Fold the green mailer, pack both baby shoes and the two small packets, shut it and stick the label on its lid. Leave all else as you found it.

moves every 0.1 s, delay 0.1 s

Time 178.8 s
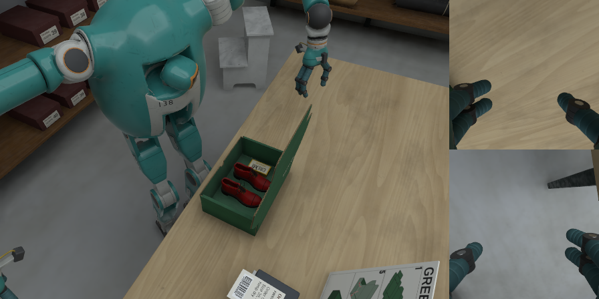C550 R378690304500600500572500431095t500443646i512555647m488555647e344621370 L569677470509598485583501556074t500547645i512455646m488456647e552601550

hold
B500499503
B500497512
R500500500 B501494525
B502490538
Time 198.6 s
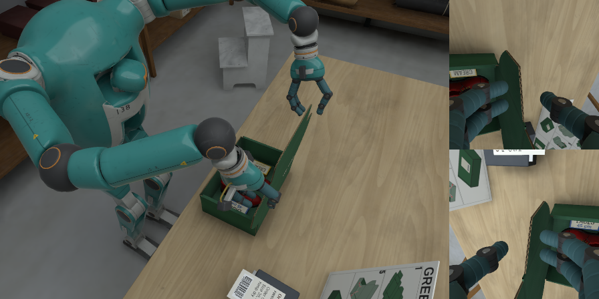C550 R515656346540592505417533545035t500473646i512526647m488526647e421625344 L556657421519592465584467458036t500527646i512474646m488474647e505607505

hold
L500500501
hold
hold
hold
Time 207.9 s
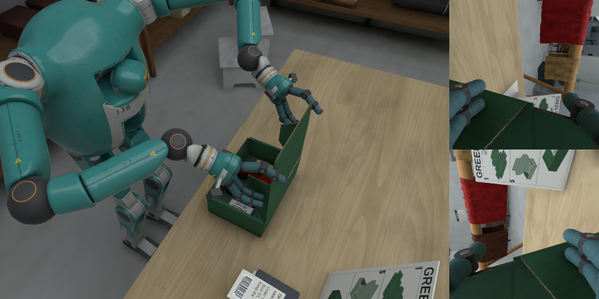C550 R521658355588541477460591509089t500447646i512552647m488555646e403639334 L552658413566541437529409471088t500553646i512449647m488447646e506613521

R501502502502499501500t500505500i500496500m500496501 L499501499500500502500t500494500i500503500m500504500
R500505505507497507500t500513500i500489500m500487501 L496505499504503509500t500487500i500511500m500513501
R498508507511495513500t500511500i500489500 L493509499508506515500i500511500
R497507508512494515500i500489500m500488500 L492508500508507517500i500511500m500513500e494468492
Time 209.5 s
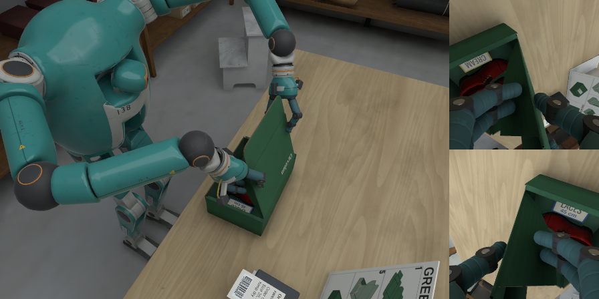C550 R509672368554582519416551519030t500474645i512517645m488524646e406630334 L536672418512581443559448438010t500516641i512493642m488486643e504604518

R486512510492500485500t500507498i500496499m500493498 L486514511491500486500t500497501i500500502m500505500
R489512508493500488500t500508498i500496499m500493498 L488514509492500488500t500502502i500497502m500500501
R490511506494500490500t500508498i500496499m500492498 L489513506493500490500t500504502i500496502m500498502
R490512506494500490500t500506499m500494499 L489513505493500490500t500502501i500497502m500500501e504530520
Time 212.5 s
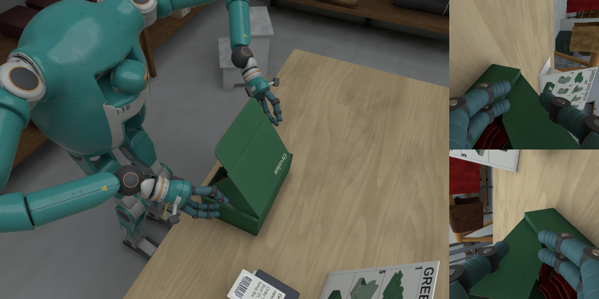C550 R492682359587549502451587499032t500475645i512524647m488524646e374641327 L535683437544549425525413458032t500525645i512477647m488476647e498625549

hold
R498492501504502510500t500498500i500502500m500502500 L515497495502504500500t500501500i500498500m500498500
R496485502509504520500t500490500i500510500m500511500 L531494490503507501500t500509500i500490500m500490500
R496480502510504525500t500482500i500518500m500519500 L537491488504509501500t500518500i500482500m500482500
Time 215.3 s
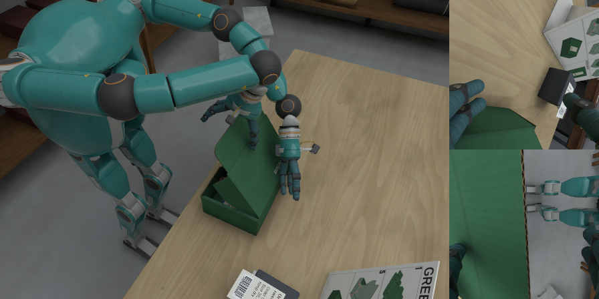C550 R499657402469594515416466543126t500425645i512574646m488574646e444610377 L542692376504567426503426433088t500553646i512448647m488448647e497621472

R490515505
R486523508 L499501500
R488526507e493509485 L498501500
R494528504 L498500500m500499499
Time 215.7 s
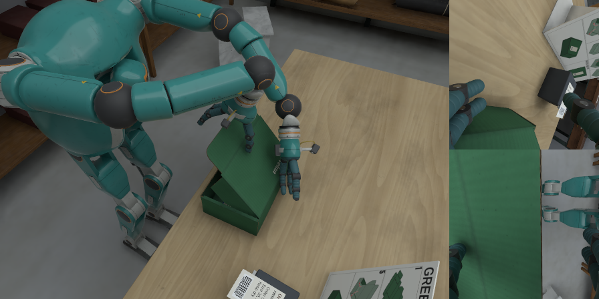C550 R495664404470594515416466543126t500424645i512574646m488574646e442613371 L542692376504567426503426433088t500553646i512448647m488448647e497621472

R500529500 L498500500
R505526497500500499500
R509517494498500496500
R507512495496500494500
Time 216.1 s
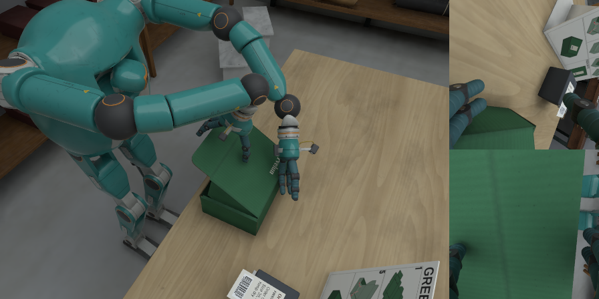C550 R496675403471595514416468543126t500424645i512574646m488574646e442618370 L541692376504567426503426433088t500553646i512448647m488449646e497621472

R501510499496500493500
R499511500495500491500t500501500m500497501 Lm500498500
R498512500494500490500t500502501i500499501m500498501
R498512500494501489500t500505502i500495502m500494502e490494485
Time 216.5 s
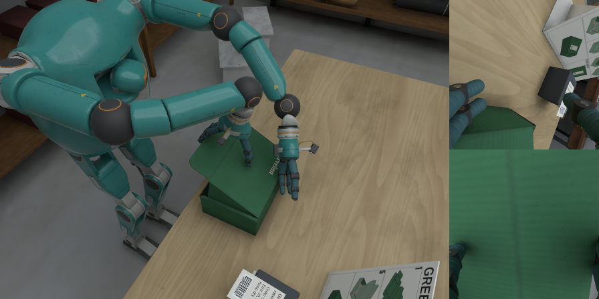C550 R496680403483598508412481544126t500425645i512578644m488579644e439618365 L541692376504567426503425433088t500553646i512448647m488449647e497621472

R498512501493501488500t500508503i500491504m500491504 Lm500498500
R499513500492500486500t500511504i500488505m500487505
R502513499492500485500t500514504i500485506m500485506 Lm500497500
R506512496493500486500i500485505m500485505
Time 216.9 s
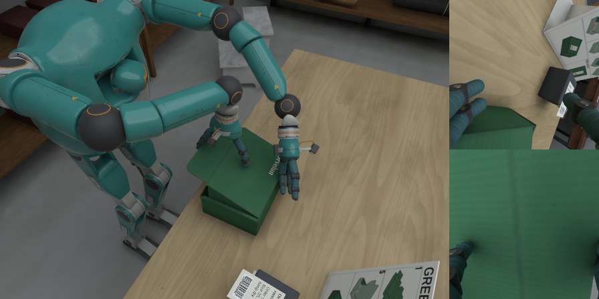C550 R495685404501600498411502545126t500434649i512578645m488577645e435616359 L542692376504567426502425433088t500553646i512448647m488450647e497621472

R513508492494500489500t500505501i500488505m500488505
R519504488495501492500t500484495i500497502m500498502 Lm500494499
R524502485497501494500m500497502 Lm500492498
R527500483497501494500i500491504m500492504 Lm500489498
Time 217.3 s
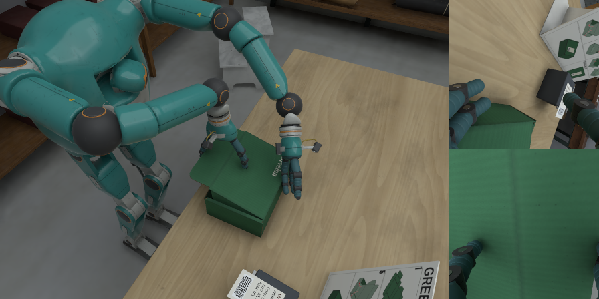C550 R498688403514599492411516544126t500434649i512584642m488584642e435616359 L543691376505566425501425434085t500553646i512448647m488455648e497621472

R528497482496502492500i500483508m500483508 Lm500486497
R523496486494501490500i500483508m500483508e501494503 Lm500485497
R518492489492501487500i500487505m500487505 Lm500484497
R516487491491500485500m500490504 Lm500484497
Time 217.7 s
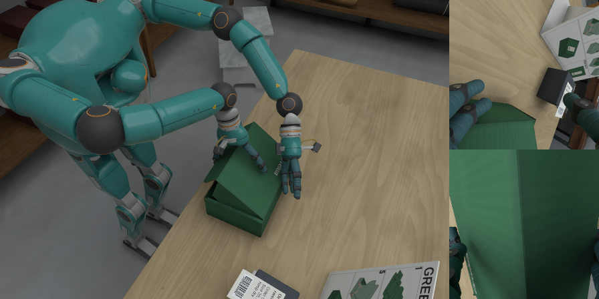C550 R508687397526596486415529543126t500425646i512573647m488574647e436615360 L542691376504567426502426433087t500553646i512448647m488452647e497620472

R516487491491500484500 Lm500487498
R510488494495500490500i500497501m500496502
R499489500502500502500i500499501m500498501
R491487505507501511500i500503499m500499500
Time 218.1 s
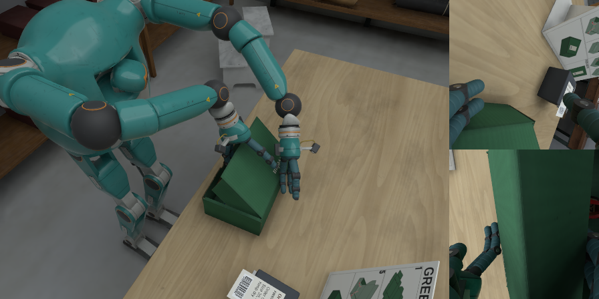C550 R513682394541589479421546540126t500425646i512567649m488568649e435612359 L541692376503567426503426433091t500553646i512448647m488443646e497620472

R488484507508501515500i500506498m500501499 Lm500496499
R488479508508500516500i500506498m500502499 Lm500498500
R489472507509500516500i500504498m500503499 Lm500499500
R490466507509500515500i500502499m500503499 Lm500501500
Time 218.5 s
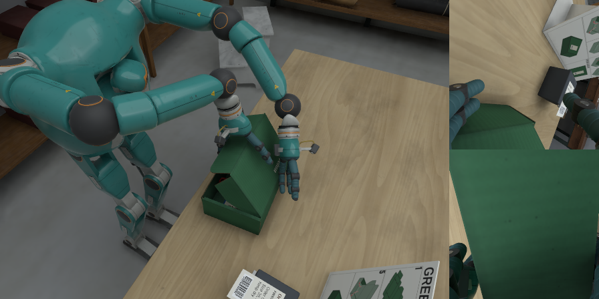C550 R508674397520597489413523544126t500425646i512572648m488570648e435608361 L541692376503567426503426433092t500553646i512448647m488442646e497620472

R490463507508500513500m500503499e503484510 Lm500502500
R491469506505500509500m500503499 Lm500503500
R495484503502500505500 Lm500503501
R499497501501500502500 Lm500503501
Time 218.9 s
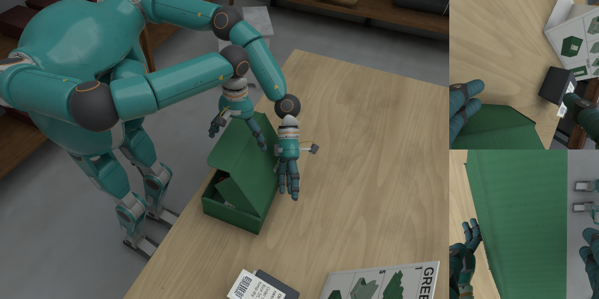C550 R503660400504600498411505546126t500425646i512573647m488573647e436603365 L541692376504567426503426433090t500553646i512448647m488444646e497621472

Lm500503501
Lm500503500
Lm500502500
hold
R500502499
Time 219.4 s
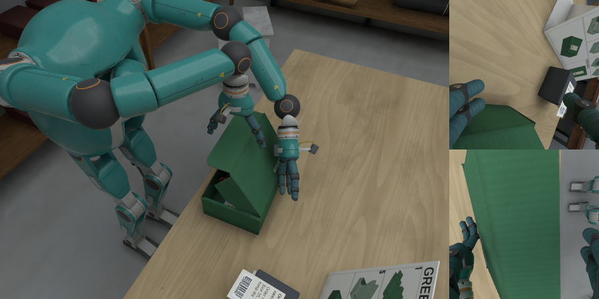C550 R503660400503600498411504545126t500425646i512573647m488574647e436603365 L541692376504567426503425433089t500553646i512448647m488448646e497621472

hold
hold
hold
R502499499501500502500t500508500i500493500m500493500
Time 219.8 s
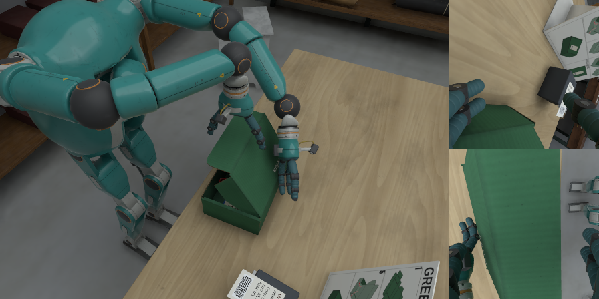C550 R503660399503600498411504546126t500425646i512573647m488574647e436604364 L541692376504567426503425433089t500553646i512448647m488448646e497621472

R504498497502499505500t500512500i500489500m500488500 L500501501500499500500
R504498497503499506500t500511499i500489499
R504499498503499506500t500509499i500490499m500491499 L501500501500499500500
R504498497503499506500t500507500i500489500m500490500 L501500501500499500500
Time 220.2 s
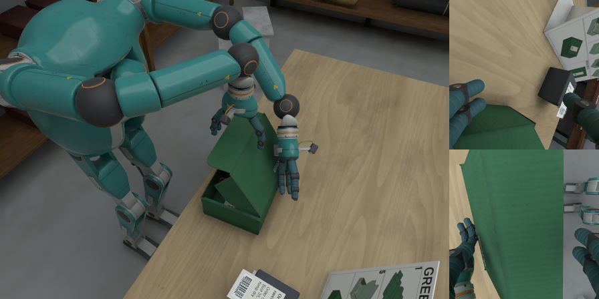C550 R505659399496600501411496545108t500437645i512562647m488562647e439605369 L541693377504567426504425433089t500553646i512448647m488448647e497620472

R504498498503499505500t500506500i500488500m500490499 L500500501500499500500
R504498498503499505500t500506500i500488500m500489500 L500500501500499500500
R504498498503499506500t500506500i500495500m500490500 L500500500500499500500
R505498498503499506500t500507500i500495500m500495500 L500500501500499500500
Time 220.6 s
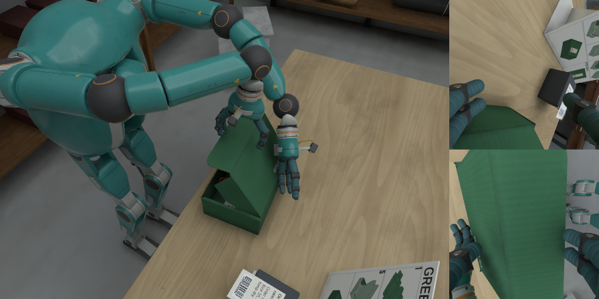C550 R506658398487599506411486543087t500445646i512548647m488550647e443607375 L541692377506567426505425434088t500553646i512448647m488448647e497619473

R505497497503499505500t500508500m500496500 L500500501500499500500
R504497497503499505500t500500501i500497500 L500500501500499500500
R503498498503499505500t500510500i500489499m500488499 L500501501500499500500
Rt500503500i500499500m500499500
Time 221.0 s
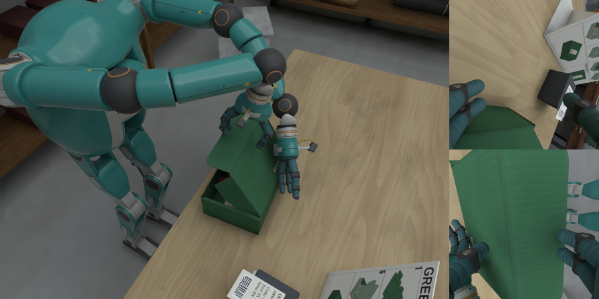C550 R508657397479597510412476540077t500450646i512545647m488544647e447609385 L541692377507567426506425434088t500553646i512448647m488448647e498619473

R501500500500500501500t500504499 Lm500499500
hold
hold
R499507501 L499500501500499500500
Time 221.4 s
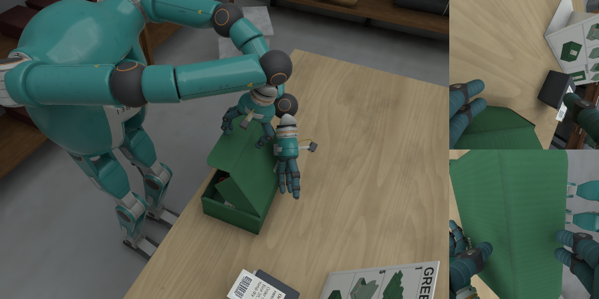C550 R508657397477597511412474540071t500455645i512543647m488543647e448610387 L541692377507567426506426434088t500553646i512448647m488449647e498619473

R497514503 L498500502
R496517503500500499500 L499500502m500498500
R496516504499499497500
R494516504497499495500
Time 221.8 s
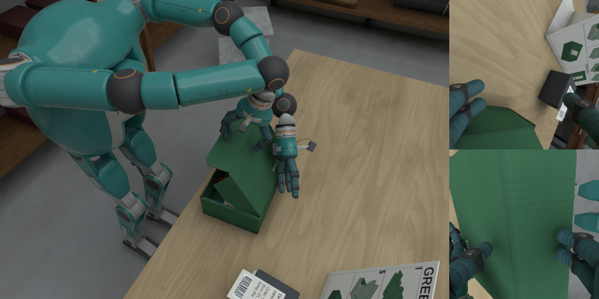C550 R507663398478597510412476540072t500455645i512544647m488544647e446612380 L541692378508567426507426433089t500553646i512448647m488448647e498618474

R493515504496500493500e487497472
R492515503496501492500e486496474 Lm500499499
R492516503497500492500e487499478
R495516502496500491500e488500481
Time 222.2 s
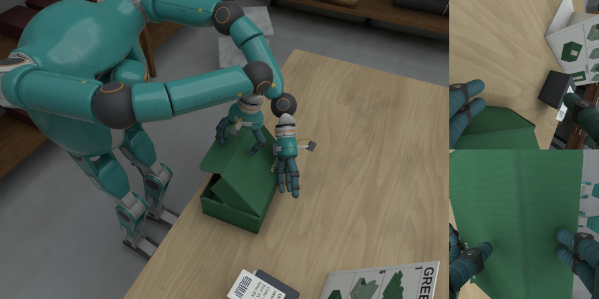C550 R504669399488599505410488541072t500455645i512544647m488545647e440611369 L541692378508567426507426434089t500553646i512448647m488448647e498618474

R497517501495500490500m500498500
R498518501495500490500i500499500 Lm500500501
R500517500495500490500
R503517499496500492500m500497500
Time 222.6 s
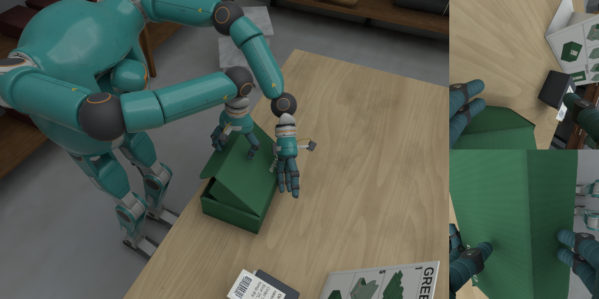C550 R503677400503600498409504541073t500455645i512545646m488546647e437612362 L541692378508567426507426433089t500553646i512448647m488448647e498618474

R505516497497499494500i500498500
R508515496m500496500 Lm500500499
R510514494500500500500i500497500
R511514494501501501500i500496500m500495500 Lm500500499
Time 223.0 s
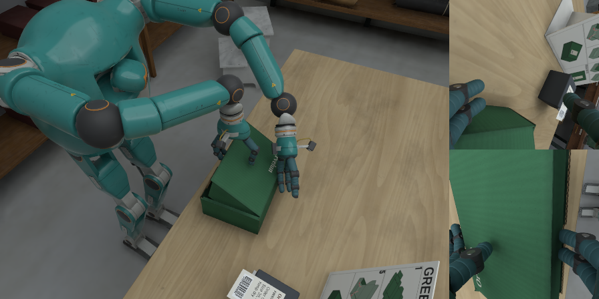C550 R505683399510599495409511540074t500455645i512546646m488546647e437615362 L541692378508567426506426434088t500553646i512448647m488449647e498618474

R510513495m500494500
R503513498498500496500i500495501 Lm500498500
R496513502495500490500i500494501m500493500e493496491
R490513504494500488500m500493500 Lm500497500
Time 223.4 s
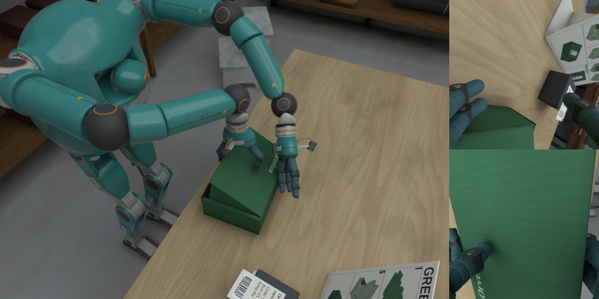C550 R507689398513599494410514541074t500455645i512546647m488546646e437617362 L541692378508567426506426434088t500553646i512448647m488450647e498618474

R488511505495500490500i500495500
R492507504497500495500m500494500
Rt500505501i500498500m500497500 Lm500497500
R499501500500500500500t500510500i500497499m500497500
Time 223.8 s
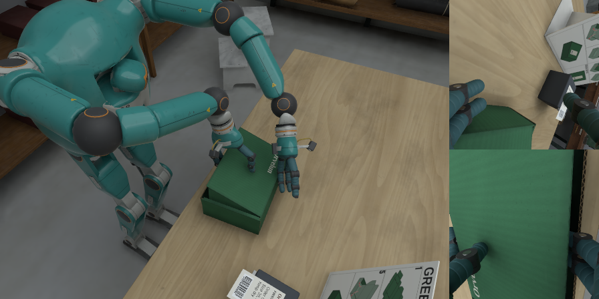C550 R504692399526596488413528539076t500450645i512543647m488543647e435616359 L541692378507567426506426433088t500553646i512448647m488449647e498618474

Ri500498500
R500501500 Lm500498499
R499501501t500507500i500498500m500497500
R494502504502499504500t500502500i500499500m500499500
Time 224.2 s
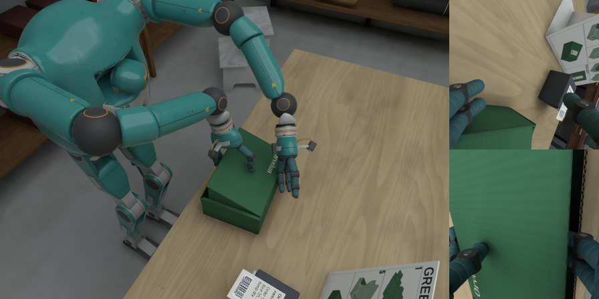C550 R504692399526596488413529540075t500451645i512544647m488544647e435616359 L541692378507567426506426433088t500553646i512448647m488448647e498618474

R489503507503499507500t500498500i500501500m500501500
R491502507503499508500t500498500i500502500m500502500
R495501505504498508500t500500501i500503500m500503500 Lm500501500
R497506504505499511500t500500501i500504500m500503500
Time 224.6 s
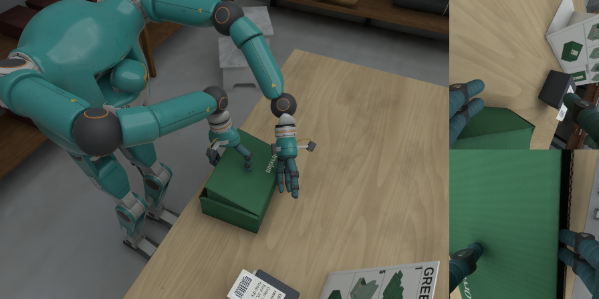C550 R500692401518598492410520539086t500444645i512546647m488547647e435617359 L541692378508567426507426434089t500553646i512448647m488446646e498618474

R496511503506500513500t500494501i500513500m500513500
R497513503506499512500i500515500m500514500 Lm500501501
R498511502505499509500t500495500i500509499m500510499
R499508501503500506500i500502499m500502499
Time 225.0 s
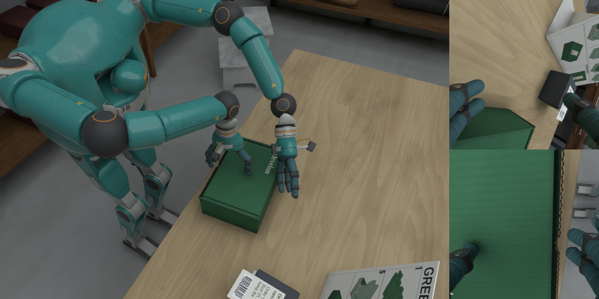C550 R499696402503600499408503539104t500438645i512559647m488559647e437621362 L541692378508567426507426434089t500553646i512448647m488447647e498618474

R499510501m500499500 Lm500501500
Ri500499500
R500510500
Rt500503502
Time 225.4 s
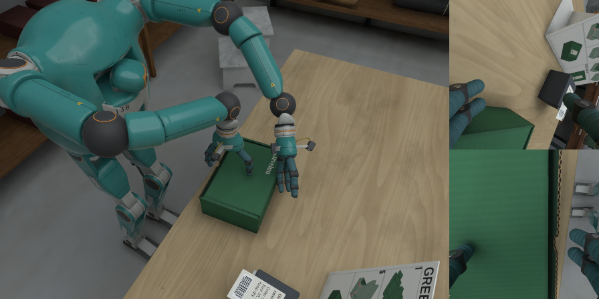C550 R499696402504600499409504540107t500435644i512558646m488558647e437621362 L541692378508567426507426434088t500553646i512448647m488448647e498618474

Rt500504502
R499507500t500509502i500495500m500496500
R500496500t500516501i500487500m500488500 L503494500
R498482500502499505500m500488500e501489502 L505488501m500499500
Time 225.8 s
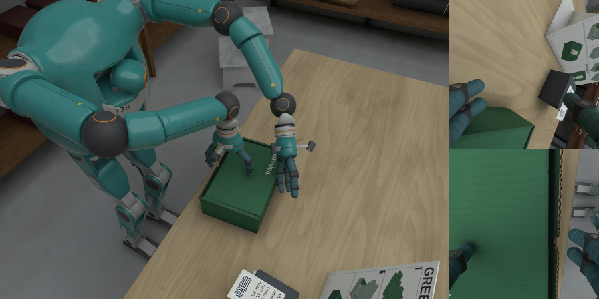C550 R499696402503600499408504540098t500438645i512553646m488554647e437621362 L541692378507567426507426433088t500553646i512448647m488449647e498618474

R492469497500499501500t500513501i500488500m500488500 L506484502
R487466491498499496500t500506500i500488500m500488500 L505484503
R487481475495500490500t500504500i500488500m500488500 L504487503
R491497460493500485500t500506500i500488500m500488500 L504487503500499500500
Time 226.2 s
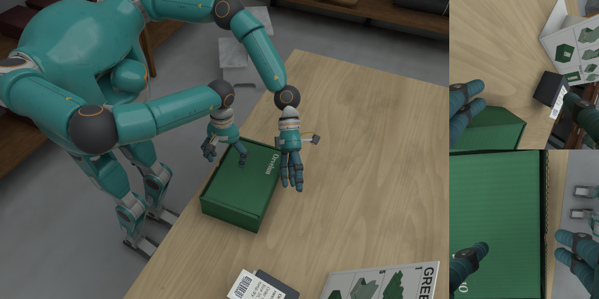C550 R495684397511599495409512539070t500452646i512538646m488539647e431612355 L543685380508567426507425434089t500553646i512448647m488448647e498613475

R493505453492500483500t500509500i500488500m500488500 L502488505500498500500
R493506453492500482500t500510500i500488500m500488500e464496471 L498489509500497500500
R493506454491500482500t500511500i500494500m500494500e463499474 L494491512500495500500
R493506453491500482500t500512500i500495500m500495500e463505477 L490494514500494501500
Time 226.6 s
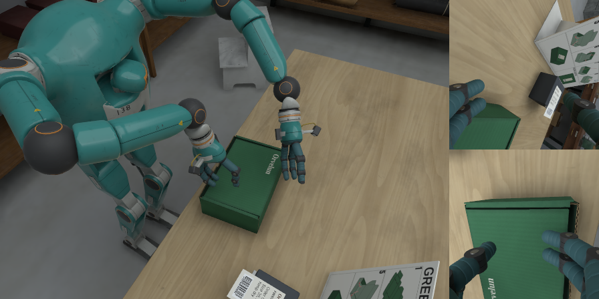C550 R494686376537591484416541536046t500462646i512525646m488526647e416611341 L542681383511567426510425434089t500553646i512448647m488448647e499605480

R493506453491500482500t500512500i500497500m500496500 L489494513499494500500
R493508453491500482500t500505500i500499500m500499500 L489498514500494500500
R494507453491500481500t500507498i500492498m500492498 L489497514500493500500
R495506452491500481500t500504500i500499500m500499500 L489496514499493500500
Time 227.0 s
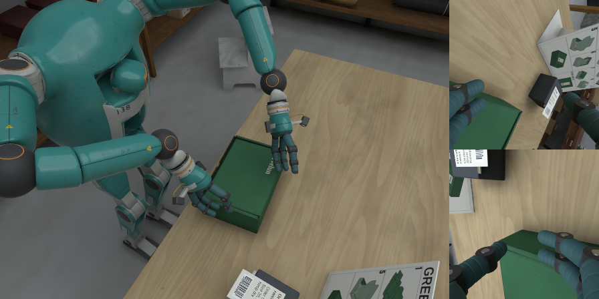C550 R492688355561575474432566530033t500473645i512522646m488522646e399616332 L537678389519566427516425436089t500553646i512448647m488448647e499597486

R495506452491500481500t500507498i500496499m500495499 L489497514499494500500
R495506452490500481500t500515495i500490497m500490497 L490497513499494500500
R494507452490500481500t500502500i500499500m500499500 L489496513499494500500
R495507456491499482500t500496502i500504501m500505501 L489497513500494500500
